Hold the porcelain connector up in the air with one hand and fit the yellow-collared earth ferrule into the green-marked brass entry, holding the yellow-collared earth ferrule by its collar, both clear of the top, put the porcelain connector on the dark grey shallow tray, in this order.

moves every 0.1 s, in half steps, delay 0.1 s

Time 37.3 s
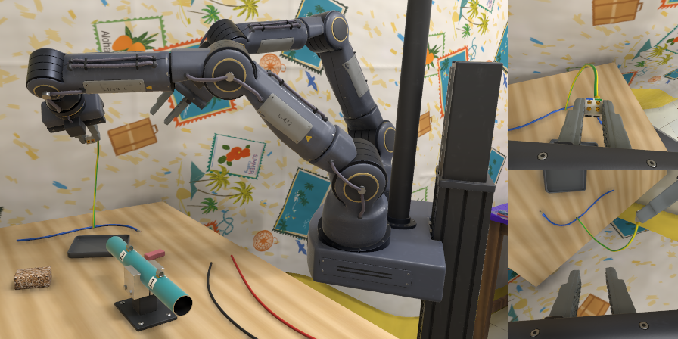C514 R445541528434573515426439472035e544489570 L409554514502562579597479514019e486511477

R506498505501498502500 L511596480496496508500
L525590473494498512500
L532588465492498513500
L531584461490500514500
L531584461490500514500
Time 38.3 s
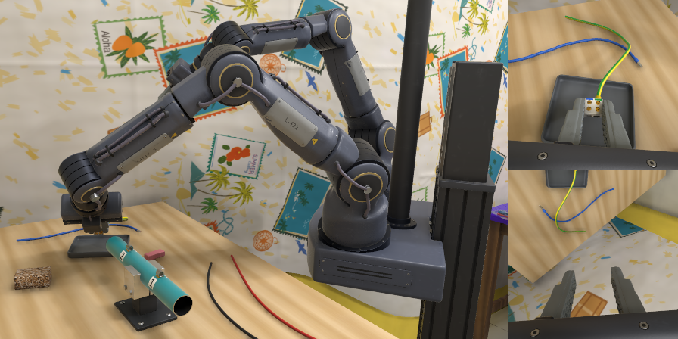C514 R446541529433572515427439469040e545488571 L417601500486568572598500520019e488514467

L504504499498500501500
hold
hold
L501498502
L501502502
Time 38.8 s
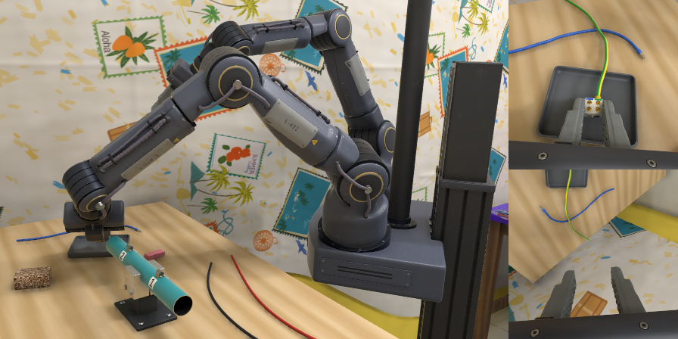C514 R446541529433572515427439469040e545488571 L418603499485569571598501520019e488514467

L501506502
L503508500
L503508500
L503508500
L501508502
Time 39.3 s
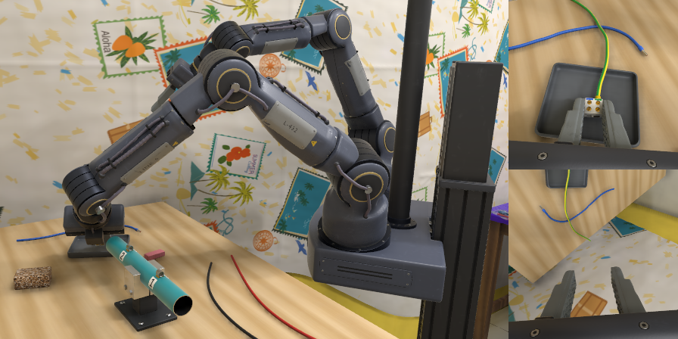C514 R446541529433572515427439469040e545488571 L418605499485569571598500520019e487515467

L501508502
L503508500
L503510500
L503510500
L503498500
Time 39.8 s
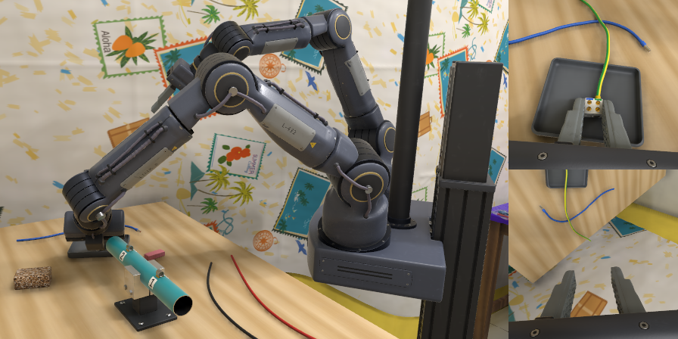C514 R446541529433572515427439469040e545488571 L418607499485568571598501520019e486516466

hold
hold
hold
hold
hold
L503498500500500500514
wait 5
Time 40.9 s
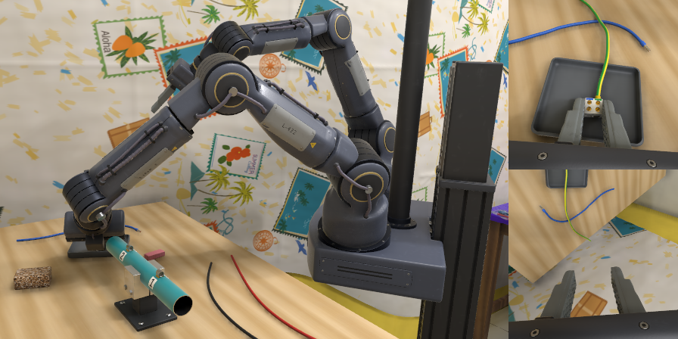C514 R446541529433572515427439469040e545488571 L418607499485568571598500520019e486516466

hold
hold
hold
hold
L501494502
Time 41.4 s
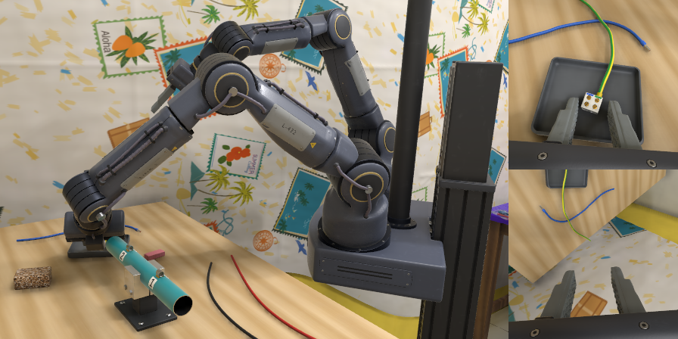C514 R446541529433572515427439469040e545488571 L418607499485568571598500520033e486516466

L503476498
L504452492
L521432485
L540420477
L550426474
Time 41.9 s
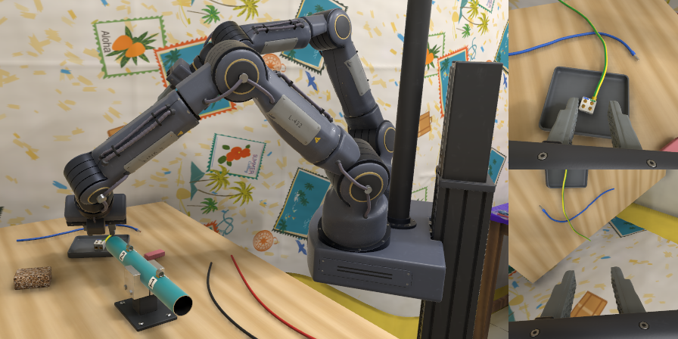C514 R446541529433572515427439469040e545488571 L422594495485568571598501521033e494507466

L551440476499500498527
L547452479
L537464486
L520480493
hold
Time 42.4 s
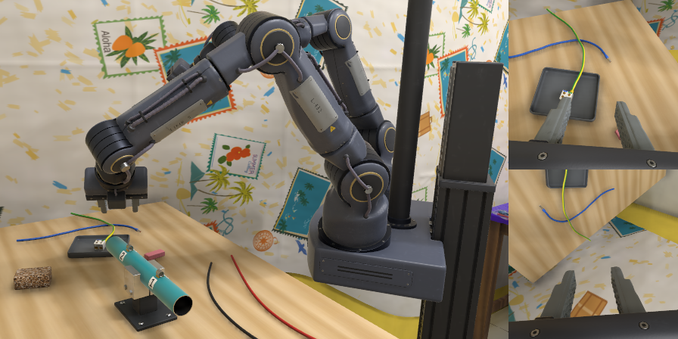C514 R446541529433572515427439469040e545488571 L432582490485569571598500521060e504498464

L503498500
hold
hold
hold
hold
